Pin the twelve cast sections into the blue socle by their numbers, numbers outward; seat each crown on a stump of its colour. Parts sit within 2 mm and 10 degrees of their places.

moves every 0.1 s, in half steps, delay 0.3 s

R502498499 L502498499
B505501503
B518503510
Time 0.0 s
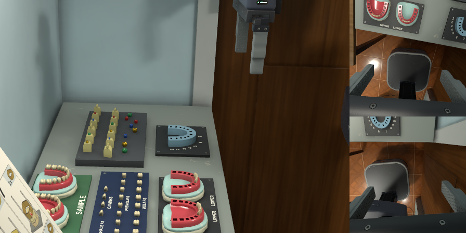C524 R546568574500600500488500599110e620494598 L536578496500600500488500599110e602496462

B534506519
B544508524
B543508524
B533506518
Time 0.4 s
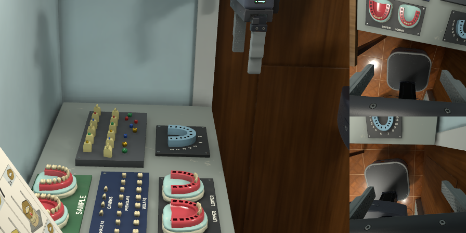C524 R542567572499600500486500599110e616494597 L533578494500600500486500599110e600496460

B517503510
hold
hold
hold
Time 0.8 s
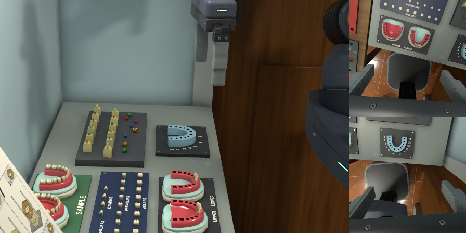C524 R521568559500600500480500598110e595494590 L517579481501600500480500598110e588496452

hold
hold
hold
hold
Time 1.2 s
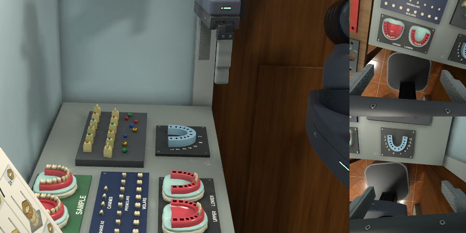C524 R523568560500600500480500598110e594494589 L519578481500600500480500598110e587496452

hold
hold
R491508492500508500460 L503498489
R476520484500518500460 L502498474
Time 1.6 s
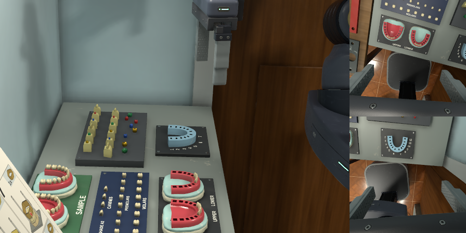C524 R522568560500600500480500598110e594494589 L518578481500600500480500598110e587496452

R458534473500532500460 L503500455
R445544465500542500500 L503500444
R432554458500550500500 L503500451
R425560456501554502460 L504498465
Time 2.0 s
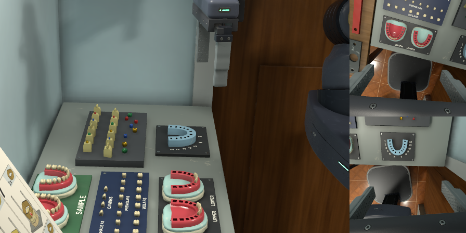C524 R519571558500600500489500599110e590495589 L518578478500600500480500598110e588496451

R423564455501558502460 L503498482
R422566453501560502460
R422568453499560503460
R425568454499558503472
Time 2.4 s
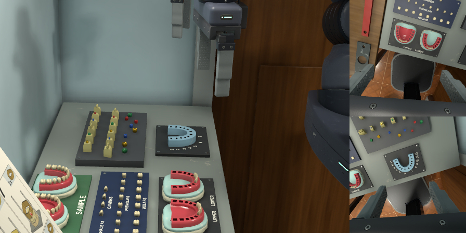C524 R504583549500600500526500597070e572498586 L519578469500600500480500598110e590496447

R425568456501558502500
R425568456501558502500
R424574457501560502500
R426574458499560503500
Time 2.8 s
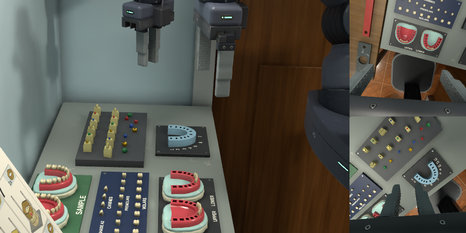C524 R488597540500600500563500577024e552506577 L518578469500600500480500598110e590496447

R430574459499558503500
R433578460500558500500
R446572469500552500500
R456566474499546503500
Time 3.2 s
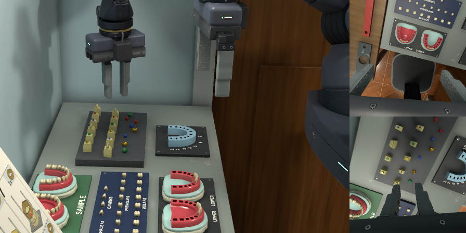C524 R472613530500600500590500543024e536518564 L519578469500600500480500598110e590496447

R472548484499532503500
R484534490501520502500
R493516498501510502500
hold
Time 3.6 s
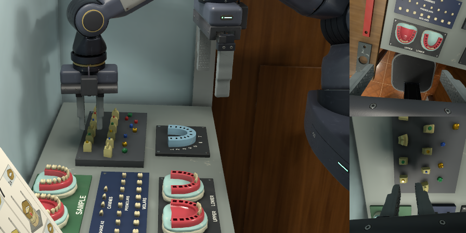C524 R461628524500600500600500509024e526533553 L519578469500600500480500598110e590496447

hold
hold
hold
hold
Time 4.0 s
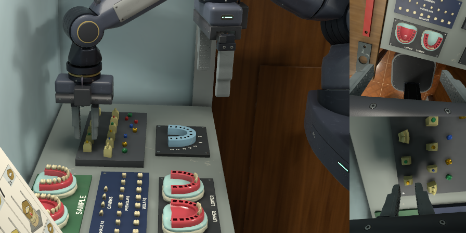C524 R459631523500600500600500503024e524538551 L519578469500600500480500598110e590496447

R504496501
L504498501
hold
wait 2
R502512499
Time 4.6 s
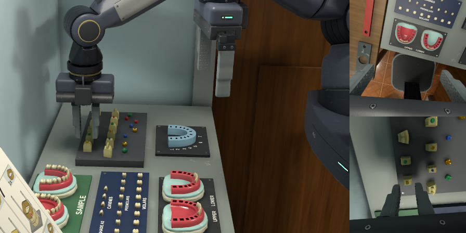C524 R459631523500600500600500503024e524537551 L519578469500600500480500598110e590496447

R504524499
R504528501500502500500e489520506
R503524501e491520505
R501518502
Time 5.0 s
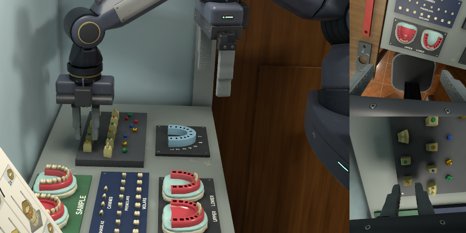C524 R459632523500600500600500503024e524537551 L519578469500600500480500598110e591496447

R502512499500500500497
R502504499500500500496
hold
R503498501
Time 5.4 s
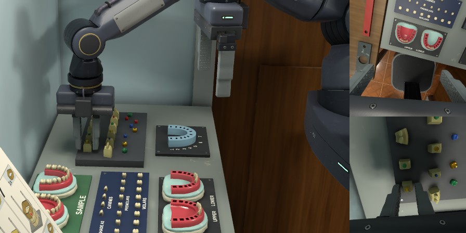C524 R459637523500600500600500502024e523541552 L519578469500600500480500598110e591496447

R503498501500500500497
hold
R502498499500500500497
hold
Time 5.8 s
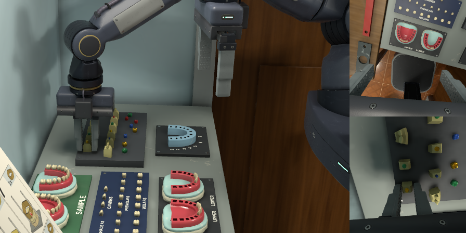C524 R460638523500600500600500502016e522541551 L519578469500600500480500598110e591496447

R502496499
R503484501
R503468501498498501500
R513444508498490501500
R526428517500476500500
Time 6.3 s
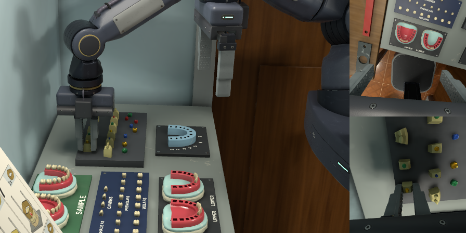C524 R460637523500600500600500502016e522541551 L519578469500600500480500598110e591496447

R551438534500454500500
R570462549500436500500
R581482558500424500500
R585492557500420500500
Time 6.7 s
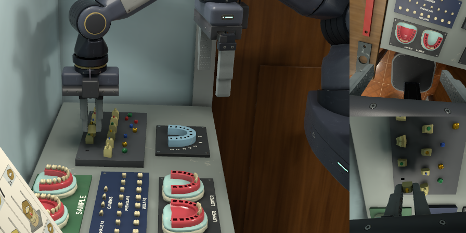C524 R463626526500600500599500514016e526533555 L519578469500600500480500598110e591496447

R583498556500422500500
R583500558500422500500e540466567
R586500559502422499500e542470566
R585500557502422499500
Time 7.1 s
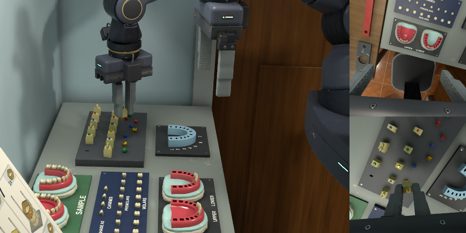C524 R479623537500600500578501563016e535520567 L519578469500600500480500598110e591496447

R577506551499428498500
R569514545499436498500
R548524531499458498500
R526526515500478500500
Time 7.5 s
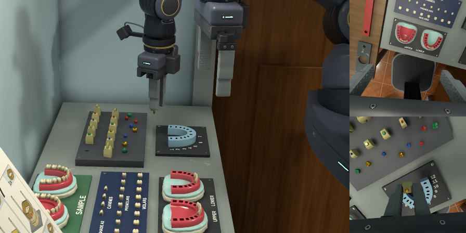C524 R496623549499600500532500595016e544513581 L519578469500600500480500598110e590496447

R508518504
hold
hold
R502498499500500500500
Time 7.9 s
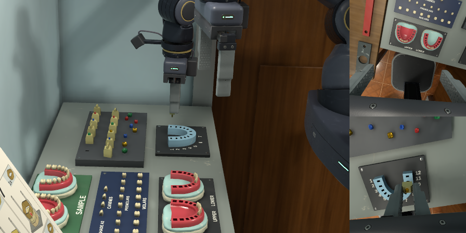C524 R504628555500600499506501600016e548512587 L519578469500600500480500598110e590496447

hold
R502500499
R500510500
R498522501502498499500
R497524499
R497520499
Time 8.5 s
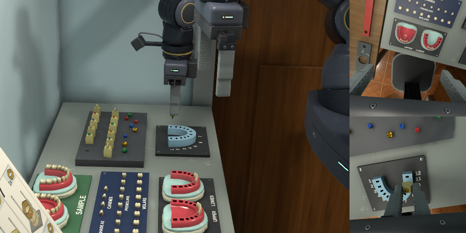C524 R504629555500600499506501600016e548512587 L519578469500600500480500598110e590496447

R500516500
R502516499
R502512499
R502508499
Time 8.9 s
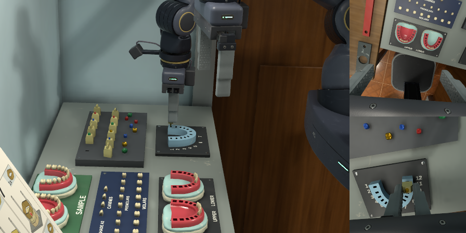C524 R504634555500600500505500600016e544515585 L519578469500600500480500598110e590496447

R502504499
hold
hold
R502502499500500500508
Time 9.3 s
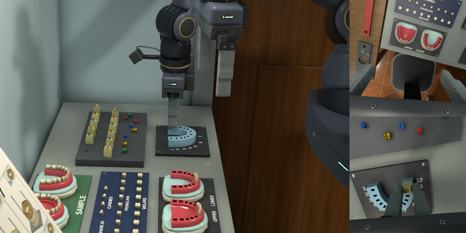C524 R504636555500600500505500600016e542516585 L519578469500600500480500598110e590496447

hold
hold
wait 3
R502492499
R502480499
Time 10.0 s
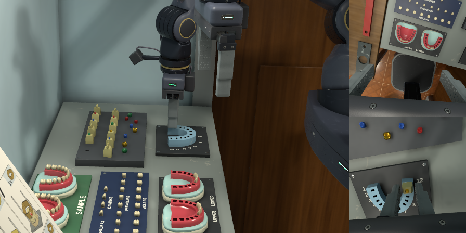C524 R504636555500600500505500600024e542516585 L519578469500600500480500598110e590496447

R496464499500508500500
R484452497500522500500
R468456491501542502500
R455472489500560500500
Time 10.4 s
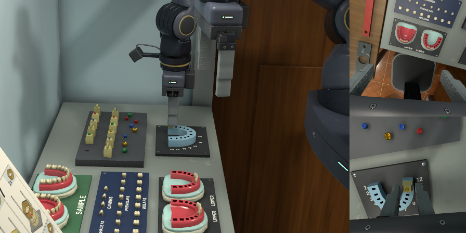C524 R504634555500600500505500600024e543516585 L519578469500600500480500598110e590496447

R443484486500574500500
R441494485500578500500e471518474
R443498486501576502500
R441498487501578502500
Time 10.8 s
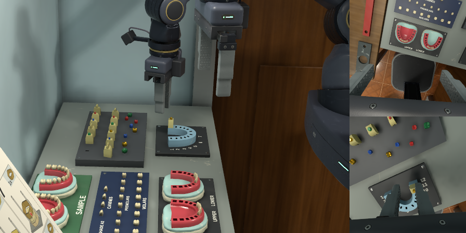C524 R496626553500600500539500592024e545513583 L519578469500600500480500598110e590496447

R441498485500578500500
R441500485500576500500
R446506488501570502500
R455510489501562502500
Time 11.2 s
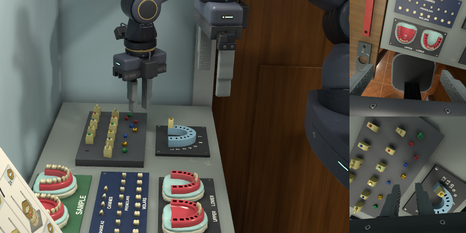C524 R483626550500600500582500557024e539517576 L519578469500600500480500598110e590496447

R466516492501548502500
R480522496500528500500
R491518499500514500500
R498510501
